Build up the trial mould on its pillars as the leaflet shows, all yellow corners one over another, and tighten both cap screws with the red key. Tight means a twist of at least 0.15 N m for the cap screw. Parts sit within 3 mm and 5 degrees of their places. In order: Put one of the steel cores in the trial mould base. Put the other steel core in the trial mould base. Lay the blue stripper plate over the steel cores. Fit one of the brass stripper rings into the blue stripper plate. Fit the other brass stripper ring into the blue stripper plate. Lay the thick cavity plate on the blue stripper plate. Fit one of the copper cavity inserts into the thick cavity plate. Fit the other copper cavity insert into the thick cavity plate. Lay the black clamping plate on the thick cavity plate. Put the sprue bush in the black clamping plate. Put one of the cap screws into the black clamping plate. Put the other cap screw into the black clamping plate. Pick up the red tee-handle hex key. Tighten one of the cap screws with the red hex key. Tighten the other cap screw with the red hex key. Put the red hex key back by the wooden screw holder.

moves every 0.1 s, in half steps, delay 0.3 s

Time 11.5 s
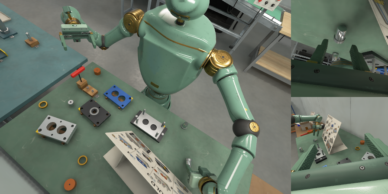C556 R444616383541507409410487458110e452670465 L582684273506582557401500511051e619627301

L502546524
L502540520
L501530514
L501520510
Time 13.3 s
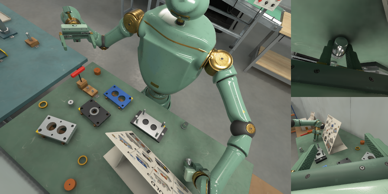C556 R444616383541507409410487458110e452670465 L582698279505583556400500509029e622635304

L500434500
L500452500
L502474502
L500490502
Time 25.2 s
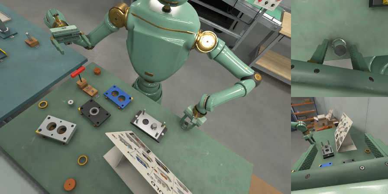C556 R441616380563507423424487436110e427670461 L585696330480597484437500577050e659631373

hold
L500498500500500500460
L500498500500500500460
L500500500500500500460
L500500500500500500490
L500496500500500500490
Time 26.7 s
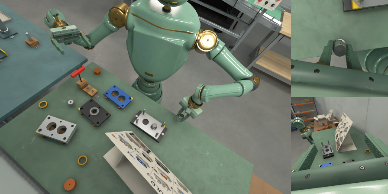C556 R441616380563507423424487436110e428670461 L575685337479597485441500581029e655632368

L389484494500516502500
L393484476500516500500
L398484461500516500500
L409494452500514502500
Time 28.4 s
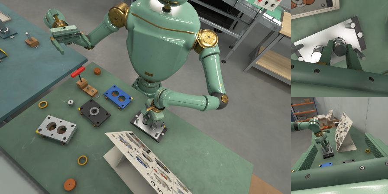C556 R441616380563507423424487436110e428670461 L526686332476597491464500593029e611643344

L502508502
L502508500
L500508500
L500508502
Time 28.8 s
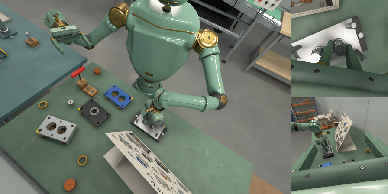C556 R441616380563507423424487436110e428670461 L526689332476597491464500593029e611644345

L500508502
L500508500
L500506500
hold
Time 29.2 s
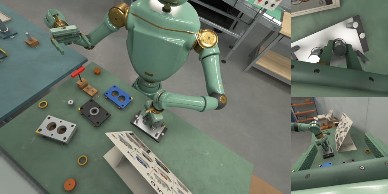C556 R441616380563507423424487436110e428670461 L526691332476597491464500593029e611645345

L502504500
hold
hold
L500498500
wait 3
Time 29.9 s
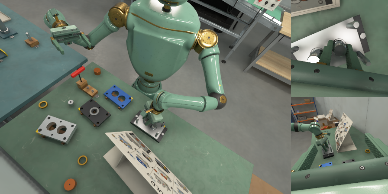C556 R441616380563507423424487436110e428670461 L526692332475596491464500593029e611646346

R510512499506500503500 L500500500500500500510
R520526496515498507500 L500496500500500500508
R530540495525496510500 L502480502
R538552495531496513500 L502458502
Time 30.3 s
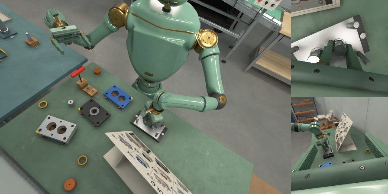C556 R441616380563508423424487436110e428670461 L526692332476597491464500593029e611646346

R542558494534496517500 L506434495500498500500
R544560494532496519500 L513416485500494500500
R544560494532496521500 L529412467498484502500
R546560494532496521500 L544416452497476506500
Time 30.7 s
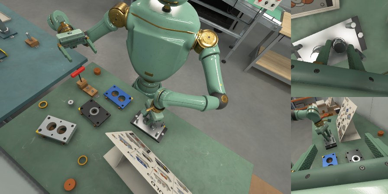C556 R447624379564524427426493433110e425667464 L526687332476597491464500593037e611643345

R546558494530494523500e466458483 L553422441497472508500
R544558494528494526500 L557424437495472507500
R542558496527494528500 L557424437495470507500
R542558496527494528500 L555424437495470507500
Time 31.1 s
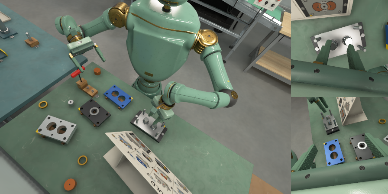C556 R457639377560552439429499430110e418658466 L533668324474595486452500588037e615634342

R542558496525492528500 L557422437493470507500
R540556494525492528500 L559424436493470507500
R540556496525494528500 L559424436493470507500
R540554496525494530500 L557426437492472505500
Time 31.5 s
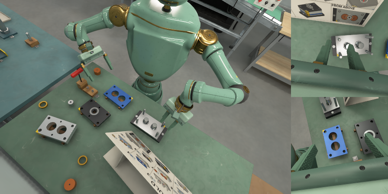C556 R466651376549574454432500427110e411649458 L544652311473593476434500575037e624626343

R540556496525494530500 L555426439492472505500e508468501
R540556494525494530500 L553428443492472505500
R540554496523492528500 L542444454494478503500
R536550497520492526500 L529460469494484503500
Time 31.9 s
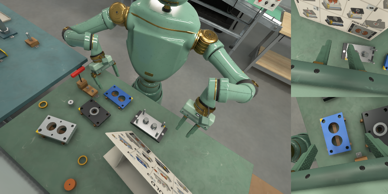C556 R474664375534590471436499423110e411646441 L557636297475591466420500560037e629618345

R524546500514496519500e521492448 L515480485
R512540501507498509500e510498479
R504524502
hold
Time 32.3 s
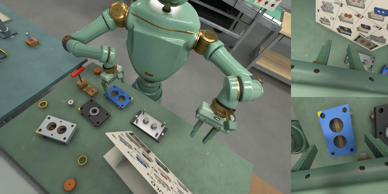C556 R481674373518597486439500421110e417646422 L564626289478589460412500548037e630612345

R500500500500500500500
hold
R500502502
R502514502e500498502
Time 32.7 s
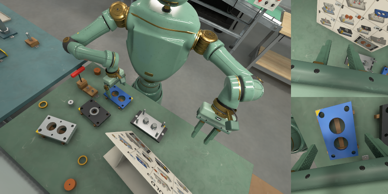C556 R482680373514598489439500420110e418646419 L565625288478589459412500547037e630612345

R504528502500502502500e500498502
R506544499e504510504
R506552499e507520507
R504546500e503514506
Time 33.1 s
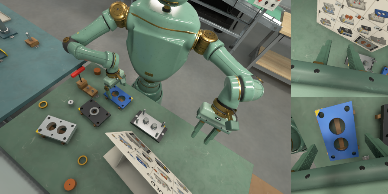C556 R483681373514598489440500420110e418645420 L565625288478589459412500547037e630612345

R502534500e500502502
R502524500
R502516502500500500500
R502510502
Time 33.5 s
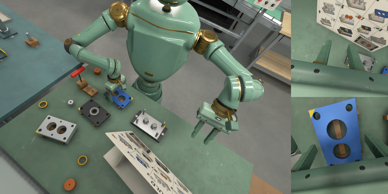C556 R484692373513599490439500421110e419648420 L565625288478589459412500547037e630612345

hold
hold
R500498500
hold
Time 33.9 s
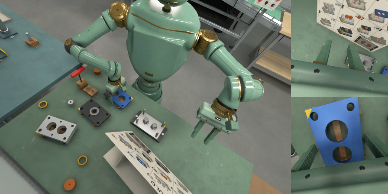C556 R484695373513599490439500421110e419649421 L565625288478589459412500547037e630612345

hold
R500498500500500500460
R500498500500500500460
R500500502500500500460
R500500502500500500490
R500488502500500500490
R500468502500500500490
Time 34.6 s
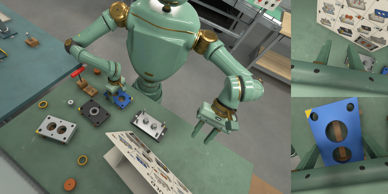C556 R484695373513599490439500421096e419649421 L565625288478589459412500547037e630612345

R503444488
R507428469
R513424447500498500500
R520432428
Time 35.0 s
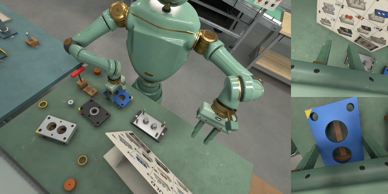C556 R484691373513599490439500421096e419647420 L565625288478589459412500547037e630612345

R529444417498498500500
R536450412498498500500
R549462417498496500500
R561474420
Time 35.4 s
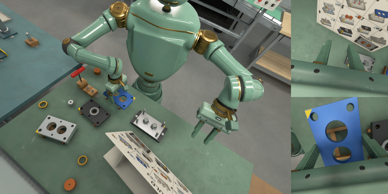C556 R487677361513599491439500420096e422640409 L565625288478589459412500547037e630612345

R572486425498498500500
R580492432498496498500e585494444
R589496446e586490450
R597498457e586482454
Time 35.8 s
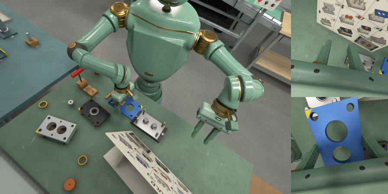C556 R498670343513599491441500419096e434633394 L565625288478589459412500547037e630612345

R597496467496498500500
R598496477498496500500
R579502487
R548514494
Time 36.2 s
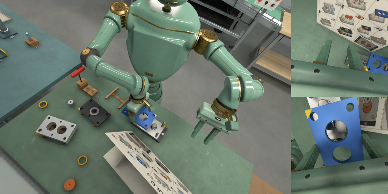C556 R517670332514599491443501418096e452630383 L565625288478589459412500547037e630612345

R522516498498500498500
R506510499
L500498502
hold
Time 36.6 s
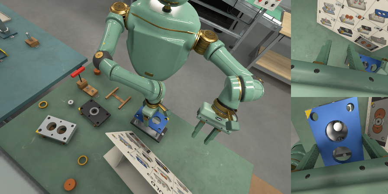C556 R531672329514599491444500417096e467628378 L565625288478589459412500547037e630612345

hold
hold
hold
R500496504
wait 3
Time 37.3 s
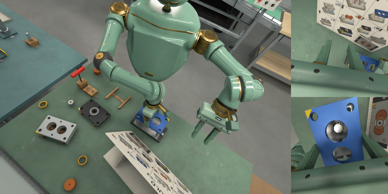C556 R531673328514599491444500417096e468630378 L565625288478589459412500547037e630612345

R500506500
R500516500500502500500
R500518500e500504502
R500514500e498498500
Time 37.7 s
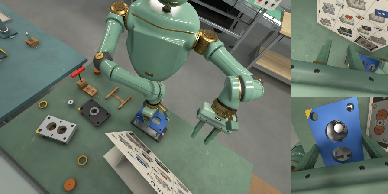C556 R531673329514599491444500417096e468630378 L565625288478589459412500547037e630612345

R498506502e498498500
Re498500500
R500498502
hold
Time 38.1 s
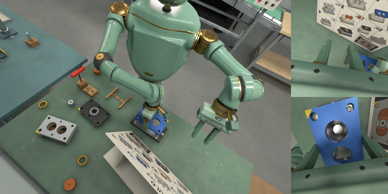C556 R531677328514599491443500418096e468631378 L565625288478589459412500547037e630612345

hold
R500500500
R500504500502500500500
R500508502
R500508502
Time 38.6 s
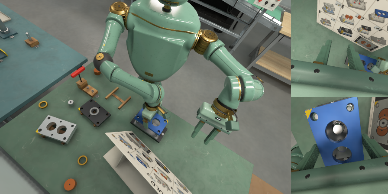C556 R531677328514599491443500418096e468631379 L565625288478589459412500547037e630612345

R500508502
R500506502
R500508502
R500508500
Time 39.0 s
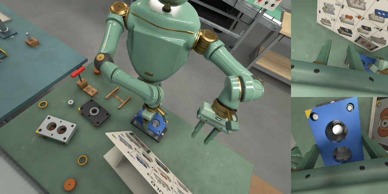C556 R531679328514599492443501418096e468632379 L565625288478589459412500547037e630612345

R500508500
R500506502
R500508502
R500508502
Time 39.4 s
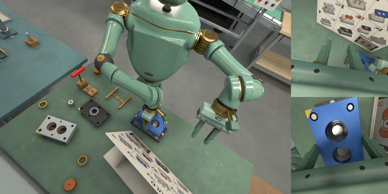C556 R531682328514599492443501418096e468633379 L565625288478589459412500547037e630612345

R500508502
R500508502
R500508500
R500508500
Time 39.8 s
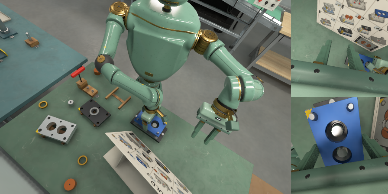C556 R531684328514599492443501418096e468634379 L565625288478589459412500547037e630612345

R500508502
R500508502
R500508502
R500508502
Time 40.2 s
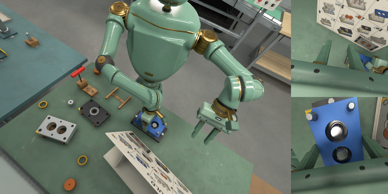C556 R531686328514599492443501418096e469636380 L565625288478589459412500547037e630612345

R500506502
R500506502
R500508502
R500508502
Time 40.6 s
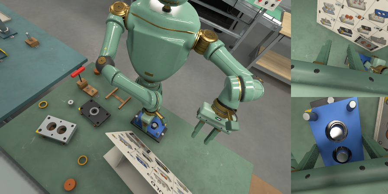C556 R531689328514599492443501418096e469637380 L565625288478589459412500547037e630612345

R500508502
R500508502
hold
hold
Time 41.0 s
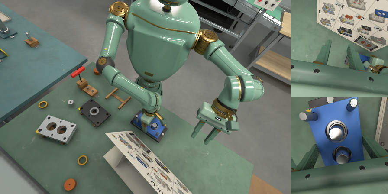C556 R531691328514599491443501418096e469638380 L565625288478589459412500547037e630612345

hold
R500498500500500500500
hold
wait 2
R500500502500500500512
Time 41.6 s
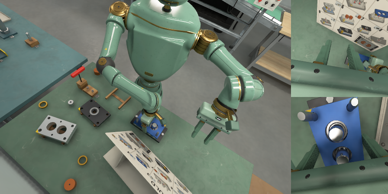C556 R531692328514599491443500418096e469639381 L565625288478589459412500547037e630612345

hold
hold
hold
R500498500
R500484500500500498500
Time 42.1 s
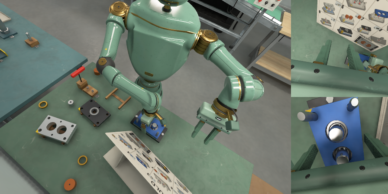C556 R531692328514599491443500418108e469639381 L565625288478589459412500547037e630612345

R500466502500500498496
R486446503500504498500
R470434505500510500487
R443438509498518498500
R417454516498528498490
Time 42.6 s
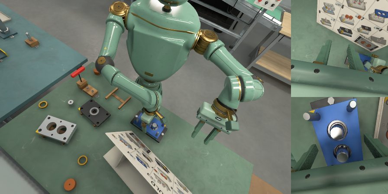C556 R531689328515598491443501418107e468637380 L565625288478589459412500547037e630612345

R399466517498534496500
R395470518498534496492e411502538
R395474518498534498500e418504544
R395478518498536498495
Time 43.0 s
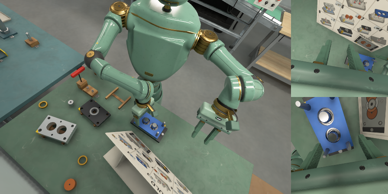C556 R518676331514598487431500428084e457632382 L565625288478589459412500547037e630612345

R393480518498536498500
R391484520498536498497
R393486518496534498500
R391490518496536500500
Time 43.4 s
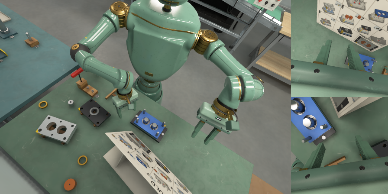C556 R496671334512597480415500447071e439632391 L565625288478588459412500547037e630612345

R393492520498534500500
R393494520496534500500
R393498518496534500500e458506564
R393500518496534500500
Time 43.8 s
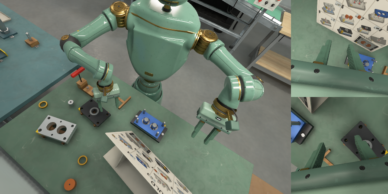C556 R476668338509597475405500468068e424631403 L565625288478589459412500547037e630612345

R391502520496536500500
R391504520496536500500
R391508520496534500500
R393510520496534500500
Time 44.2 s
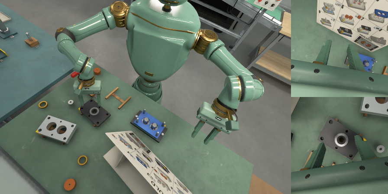C556 R451667342501596471400500495068e415631417 L565625288478588459412500547037e630612345

R393514520494534503500
R393518520494536503500
R395522520496534502500
R395526520496534502500
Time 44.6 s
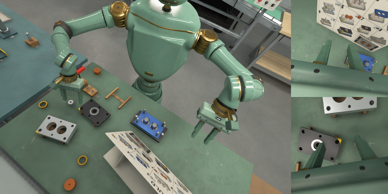C556 R428669346494595468402501521068e409631429 L565625288478589459412500547037e630612345

R397530519496534504500
R398532521496536504500
R401532521494534503500
R405532519494532503500
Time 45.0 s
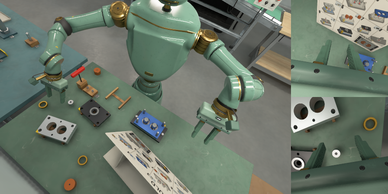C556 R408674350486594468409501542068e406631438 L565625288478589459412500547037e630612345

R431534514496524502500
R465534509498512502500
R488524503500504502500
R498512502
